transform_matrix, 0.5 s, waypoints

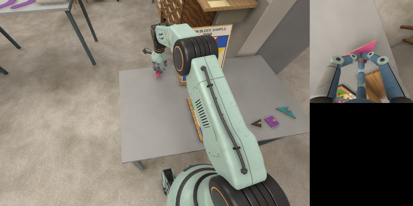R 654 88 64, 0 -1 -100, 51 -86 1, 7, tips 0 -11 146, 9 5 146, -11 6 146. Base. Head -8 60. Camera 38 201 722, 49 -7 -87, -14 -99 0
matrix: 0.863 0.505 -0.003 0.654 0.505 -0.863 -0.009 0.088 -0.007 0.006 -1.000 0.064; gripper: 0.007; thumb: 0.000 -0.011 0.146; index: 0.009 0.005 0.146; middle: -0.011 0.006 0.146
base: 0.000 0.000 0.000
head: -0.141 1.048

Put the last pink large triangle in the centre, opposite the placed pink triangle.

matrix: 0.859 0.513 -0.002 0.559 0.513 -0.859 -0.009 0.041 -0.006 0.007 -1.000 0.084; gripper: 0.000; thumb: 0.000 -0.001 0.140; index: -0.004 -0.003 0.138; middle: 0.002 -0.001 0.138
